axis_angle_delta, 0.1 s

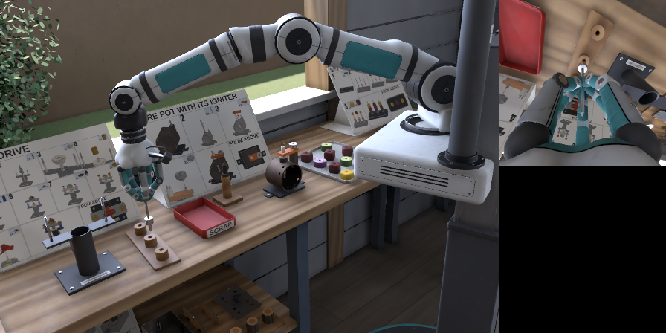R 605 482 153, 0 0 -100, 75 67 0, 2, tips 0 -9 145, 8 -3 146, 5 7 146, -6 7 146, -9 -3 146. Base. Camera -269 1125 665, 58 -71 -40, -79 -61 -7

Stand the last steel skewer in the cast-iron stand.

position: -0.6 -2.3 5.7; rotation: -0.04 0.04 -1.00 1.5; gripper: 0.0; thumb: 0.0 0.8 -0.4; index: -1.2 0.4 -0.7; middle: -0.7 -0.9 -0.7; ring: 0.7 -1.0 -0.7; little: 1.2 0.4 -0.7
base: 0.0 0.0 0.0
